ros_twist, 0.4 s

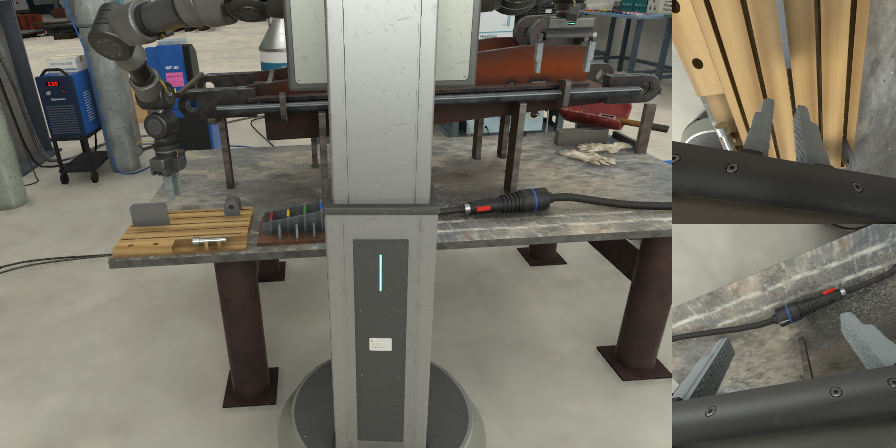R 355 -462 463, 0 0 -100, 0 100 0, 110. L 340 608 131, 0 0 -100, 97 -24 0, 22. Base. Camera -1046 3 678, 90 8 -42, 8 -100 -4

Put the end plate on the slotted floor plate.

right_twist: {linear: {x: 0.000, y: 0.000, z: 0.000}, angular: {x: 0.00, y: 0.00, z: 0.00}}
right_gripper: {position: 0.110}
left_twist: {linear: {x: -0.006, y: 0.177, z: -0.008}, angular: {x: 0.01, y: 0.01, z: 0.75}}
left_gripper: {position: 0.022}
cmd_vel: {linear: {x: 0.000, y: 0.000}, angular: {z: 0.000}}
